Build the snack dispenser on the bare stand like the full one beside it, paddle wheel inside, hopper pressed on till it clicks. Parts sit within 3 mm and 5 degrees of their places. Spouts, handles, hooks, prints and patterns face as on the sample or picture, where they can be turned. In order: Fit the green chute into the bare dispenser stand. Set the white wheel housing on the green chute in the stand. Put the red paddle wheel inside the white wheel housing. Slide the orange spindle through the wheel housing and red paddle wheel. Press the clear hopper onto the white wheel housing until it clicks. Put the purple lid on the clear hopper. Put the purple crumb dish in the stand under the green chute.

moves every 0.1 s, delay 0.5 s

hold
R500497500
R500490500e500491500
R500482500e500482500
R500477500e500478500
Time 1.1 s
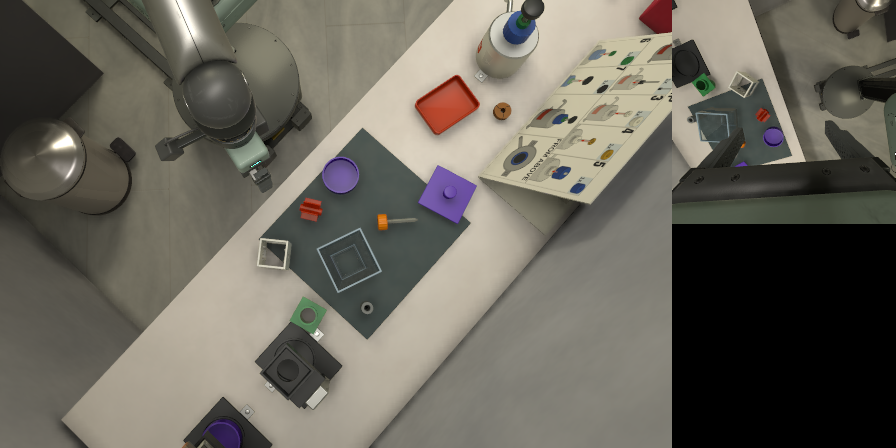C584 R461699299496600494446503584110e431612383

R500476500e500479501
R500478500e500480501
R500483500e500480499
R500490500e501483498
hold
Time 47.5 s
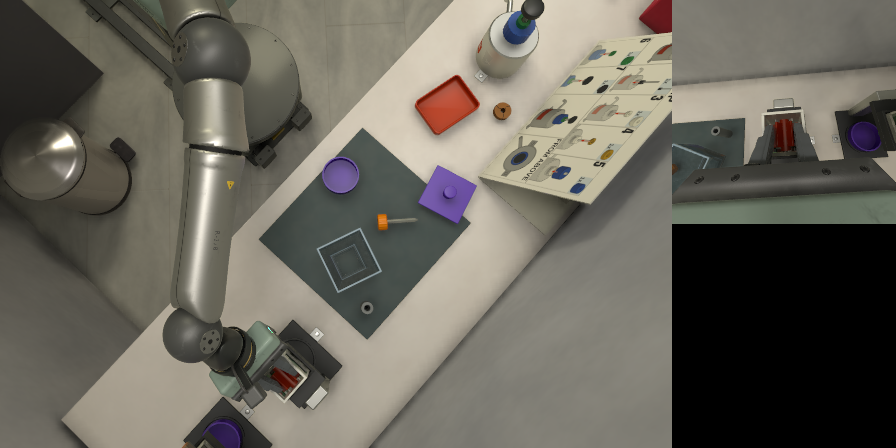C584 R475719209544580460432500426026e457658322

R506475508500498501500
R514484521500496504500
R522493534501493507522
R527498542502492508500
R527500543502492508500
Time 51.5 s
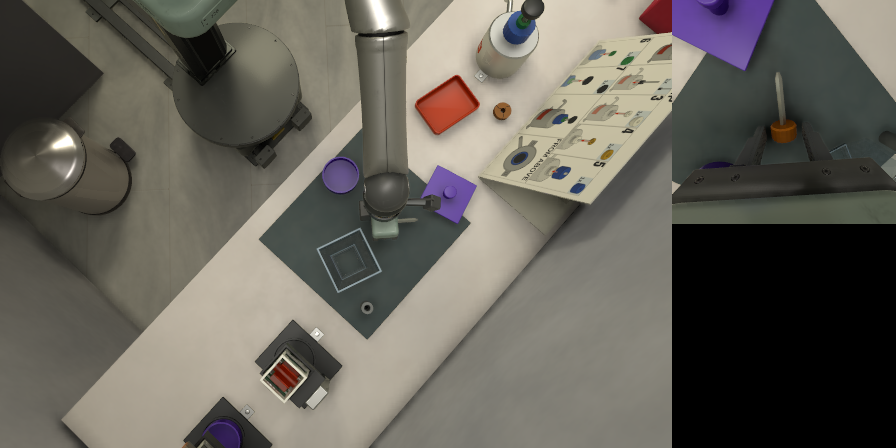C584 R520765280504599488505487401048e504661364

hold
hold
hold
R500489500500500500490
R499477500
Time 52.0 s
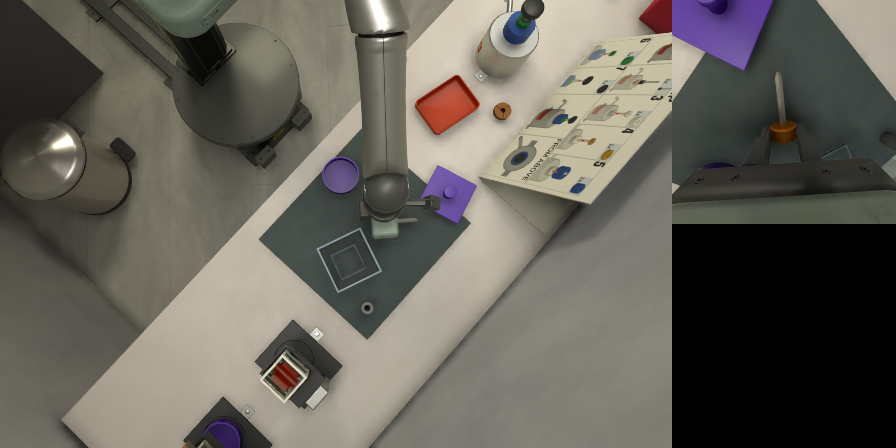C584 R520765280504599488505487401031e504662364

R497463500498502501500
R495454499495504502500
R494448499493505503500
R492447499492506503500
R492447499492507503500
R491448499492507504500
R487449496492507504500e500488522
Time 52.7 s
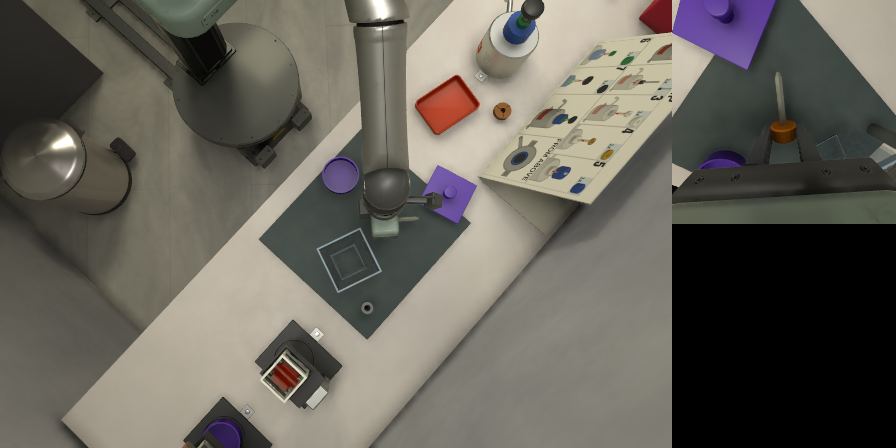C584 R519756280503599486504486401031e503656367

R483450493492507504500
R477454488491507504500
R471458484491507504500
R464465479491507504500
R460471476491507503500
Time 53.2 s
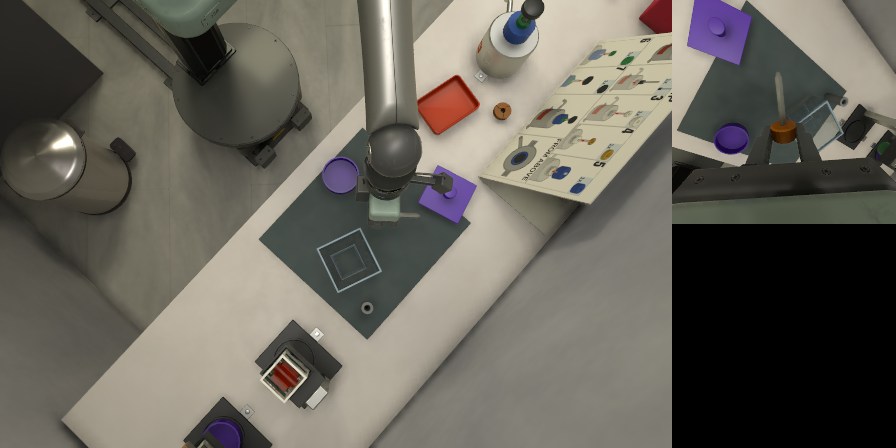C584 R515727279496596472494472404031e502643380

R458476474491507503500
R457479473491507503500
R456481472492507504500
R455481472492507504500
R456481472492506503500
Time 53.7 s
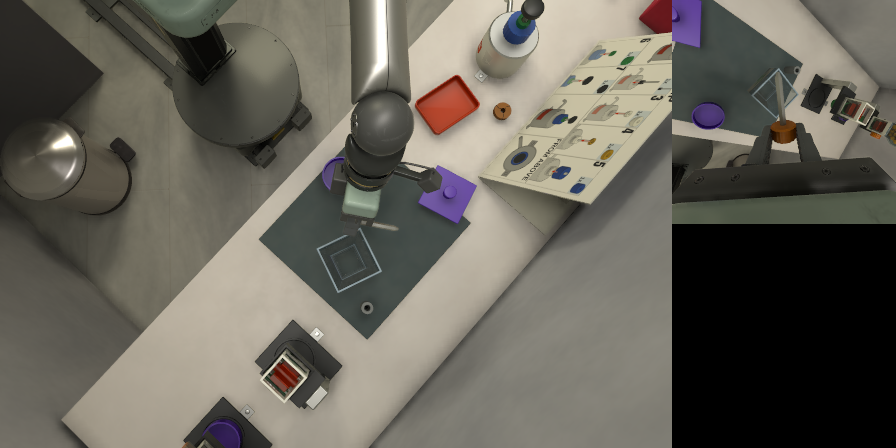C584 R501702272484589458484456412031e500638386

R457482473492506503500
R456486471491507504500
R458493470489508504500
R464510470488509504500
R473526472488509505500
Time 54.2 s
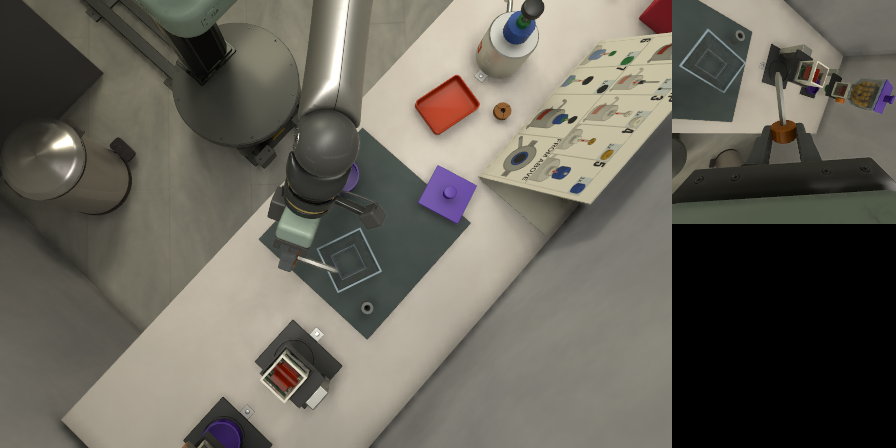C584 R477690257473580447476441423031e498638378

R487539477489509505500
R497546483490508504500
R503549487491507504500
R504549488492506503500
R505546489492505503500
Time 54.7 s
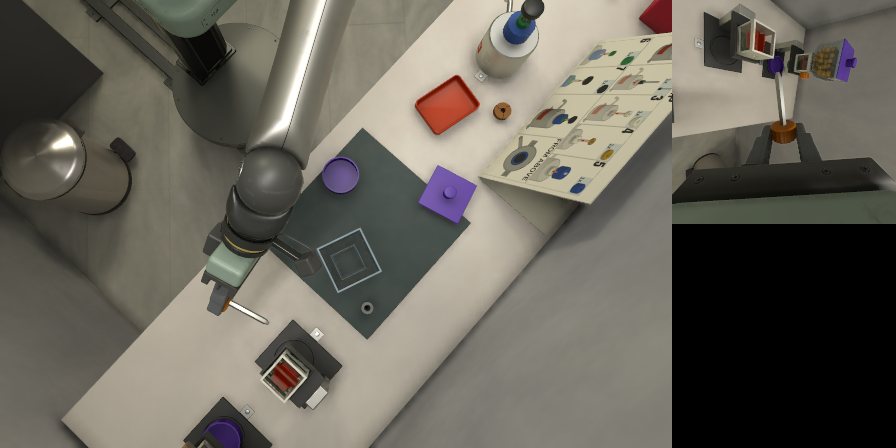C584 R453686241459568439470427439031e496645365

R505540491493505502500
R504529494496504502500
R502517497498502501500
R500507499
hold
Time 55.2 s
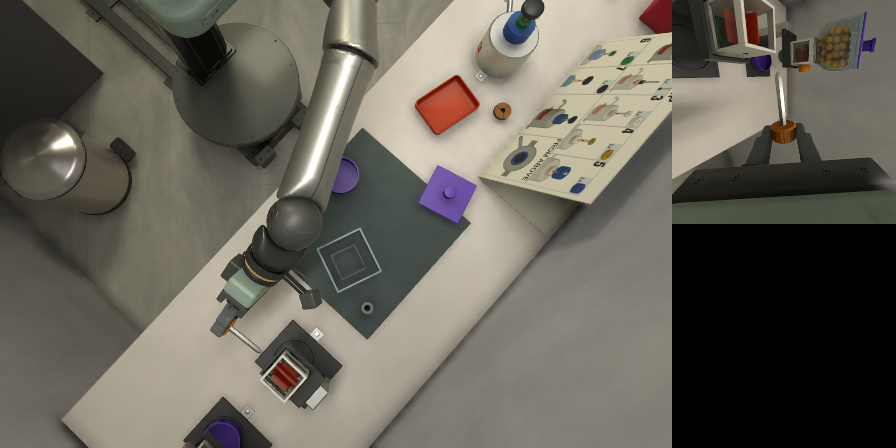C584 R451711231445552435469415458031e504675357

R500500500500500500500
hold
hold
R501500499498500502500
R502499498495500504500
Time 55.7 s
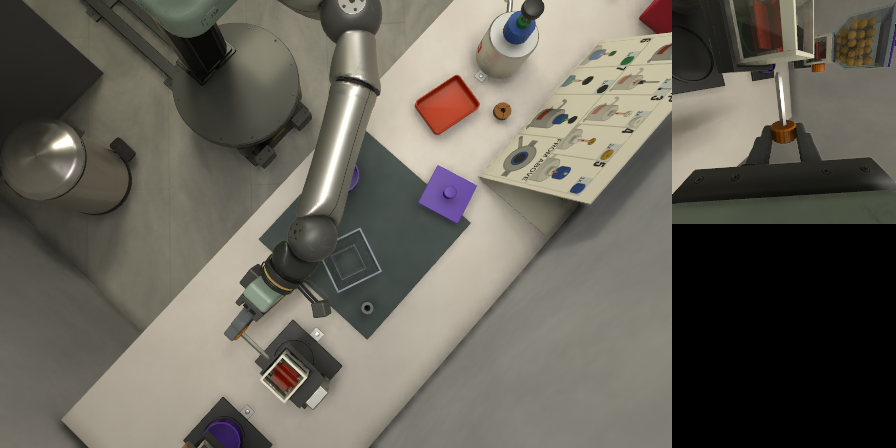C584 R452725228440546434469411466031e504693356

R503499497493500506500
R504499497493500506500
R505500496495500504500
R505500496
R505500495499500501500
R506500494
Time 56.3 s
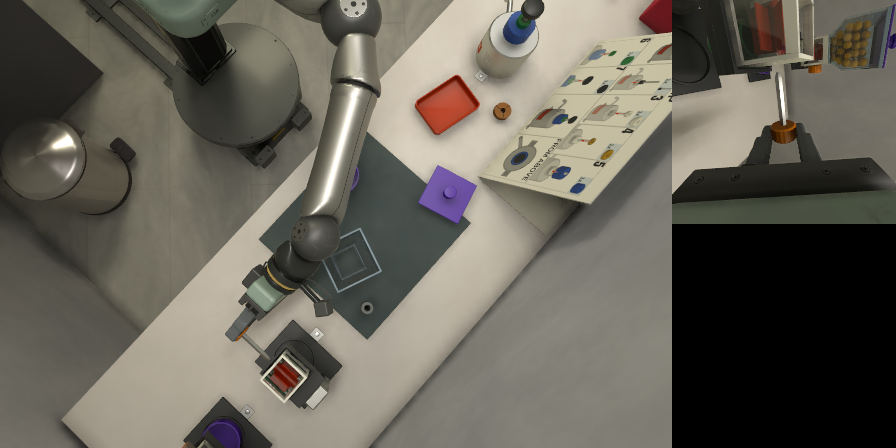C584 R453724228438540432473408471031e504696356

R506500494
R506499495
R504500497
hold
hold
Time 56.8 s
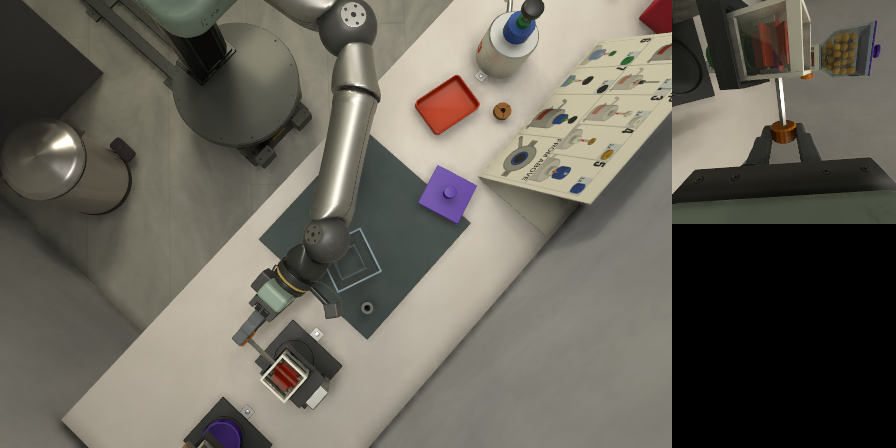C584 R456724225436532430478405477031e503705356

hold
R504500496501500499500
R507500493502500498500
R510500491502499498500
R511500490502499498500
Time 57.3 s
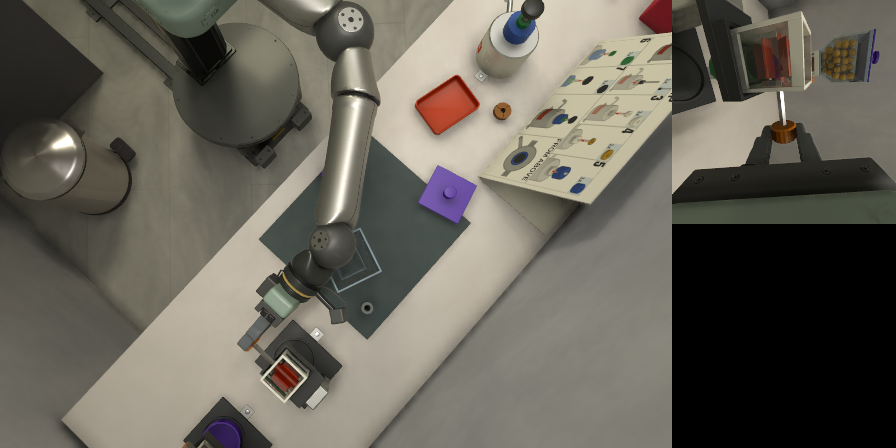C584 R458724223436532430478405477031e501706355

R512500490502500498500
R511500490502500498500
R510500491502499498500
R508500492
R505501496
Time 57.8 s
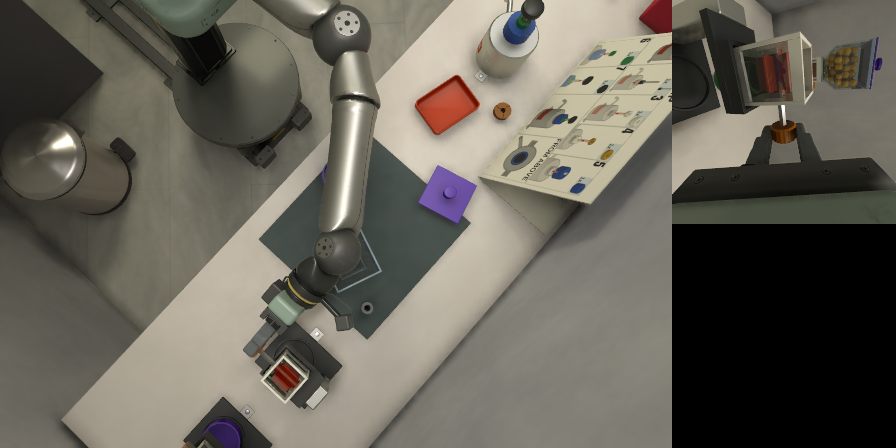C584 R461724220437535431476406474031e500704352

hold
R500500500
hold
R500500500501501500514
hold
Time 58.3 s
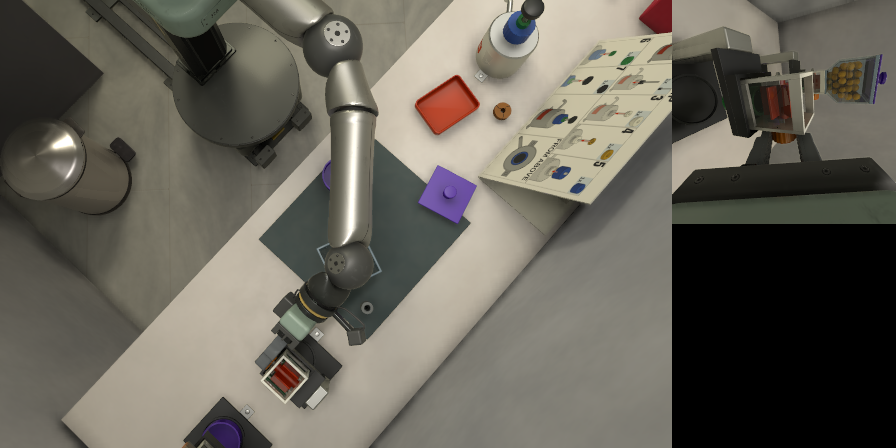C584 R466724216438539432473408471031e496701346

hold
hold
hold
hold
R494504507
R487503514501500499500
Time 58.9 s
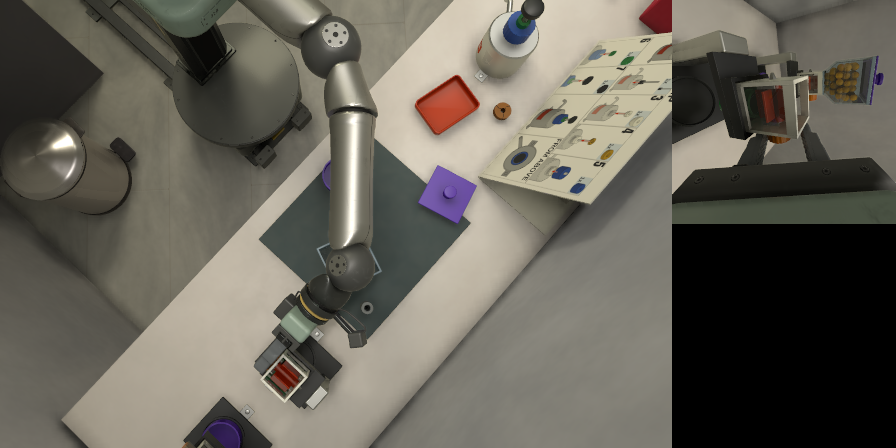C584 R466723215438539432473408472043e496701345

R485503521502500496500
R493499522501499492500
R504499524501498488500
R512501525501498484540
R515502525501498483540
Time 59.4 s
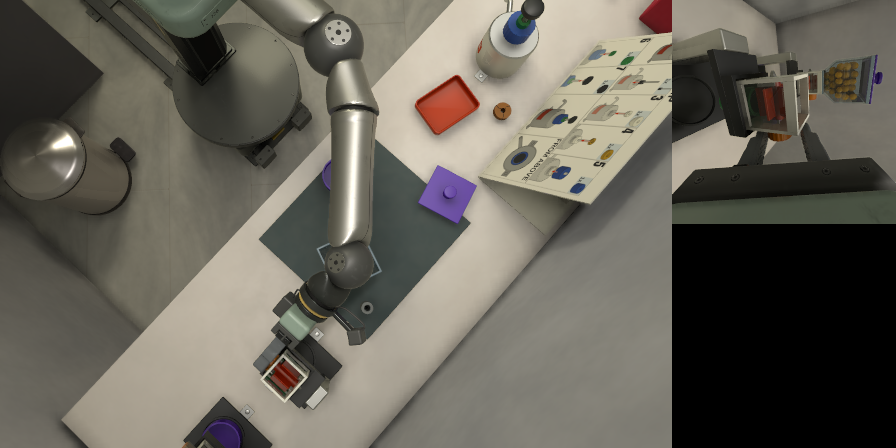C584 R465724217438539432473408472045e497701346

R516503525501498483540
R517503525502499482525
R517502525502499482500
R517502524501498482500
R518503524501498482500
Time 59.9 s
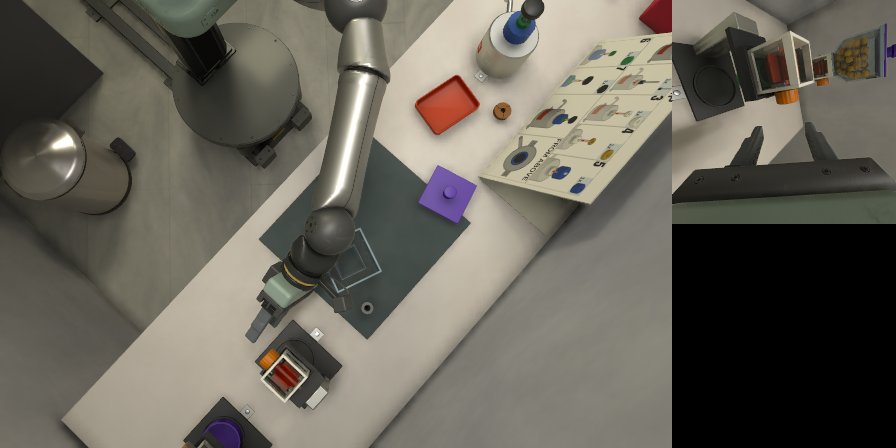C584 R465724230450552431455416470072e506690359

R519504523501498483500
R519505523501498483500
R520505522501497482500e472445500
R520505521501497482500e466448495
R519506520502498483500e476467498
